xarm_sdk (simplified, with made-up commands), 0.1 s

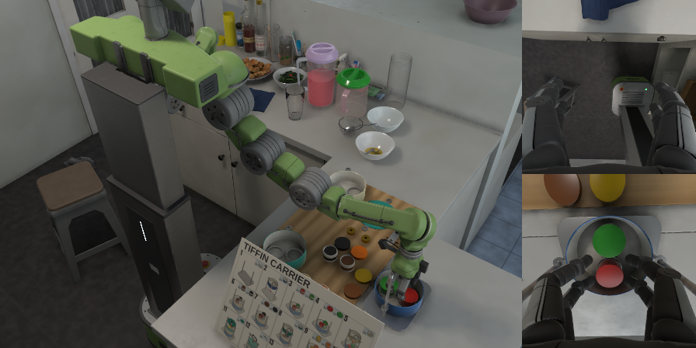R 127 -778 71, 0 0 -100, 100 0 0, 46, tips 19 -30 147, 18 31 147, -18 31 147, -18 -31 147. L 459 263 151, 0 0 -100, 0 -100 0, 126, tips 18 74 147, 18 -74 147, -18 -74 147, -18 74 147. Base. Camera -746 -1049 1253, 56 50 -66, 64 -77 -5
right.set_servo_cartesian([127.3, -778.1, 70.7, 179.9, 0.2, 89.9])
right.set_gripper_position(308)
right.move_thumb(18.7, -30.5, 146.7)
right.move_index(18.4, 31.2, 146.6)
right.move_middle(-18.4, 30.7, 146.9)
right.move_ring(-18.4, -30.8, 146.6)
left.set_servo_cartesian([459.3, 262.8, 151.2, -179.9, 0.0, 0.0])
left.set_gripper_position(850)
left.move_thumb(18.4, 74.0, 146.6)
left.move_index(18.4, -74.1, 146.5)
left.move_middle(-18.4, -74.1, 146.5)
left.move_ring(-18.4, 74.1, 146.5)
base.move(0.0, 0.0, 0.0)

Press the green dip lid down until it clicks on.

right.set_servo_cartesian([127.9, -768.8, 70.6, 179.9, 0.1, 89.8])
right.set_gripper_position(171)
right.move_thumb(18.7, -18.5, 146.7)
right.move_index(18.4, 19.2, 146.5)
right.move_middle(-18.4, 17.7, 146.9)
right.move_ring(-18.4, -18.8, 146.6)
base.move(0.0, 0.1, 0.0)
